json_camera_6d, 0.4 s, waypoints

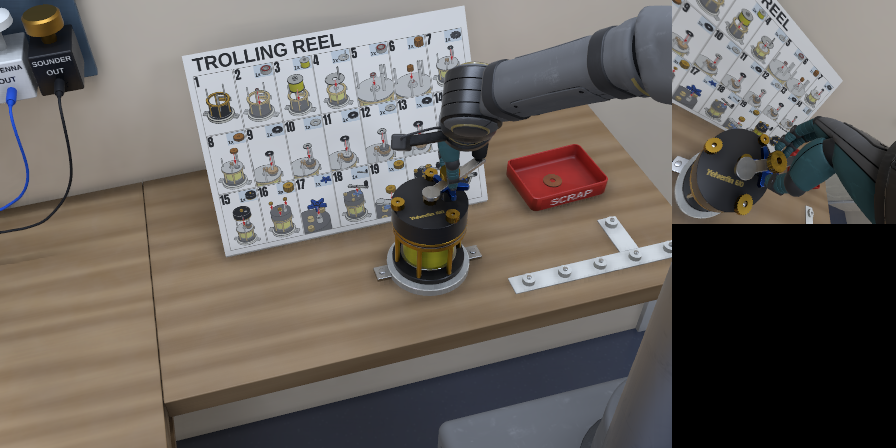R 150 -70 998, 6 71 70, 7 -70 71, 30, tips 10 17 104, 20 59 105, 5 61 105. Base. Camera 1658, -6 -71 -70
{"arm": {"position": [0.150, -0.070, 0.998], "rotation": [-0.995, -0.005, 0.097, 0.072, -0.702, 0.708], "gripper": 0.030, "thumb": [0.010, 0.017, 0.104], "index": [0.020, 0.059, 0.105], "middle": [0.005, 0.061, 0.105]}, "base": [0.000, 0.000, 0.000]}

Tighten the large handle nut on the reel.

{"arm": {"position": [0.151, -0.072, 0.998], "rotation": [-0.601, 0.589, -0.541, -0.797, -0.393, 0.458], "gripper": 0.031, "thumb": [0.012, 0.018, 0.104], "index": [0.020, 0.061, 0.105], "middle": [0.005, 0.061, 0.105]}, "base": [0.000, 0.000, 0.000]}
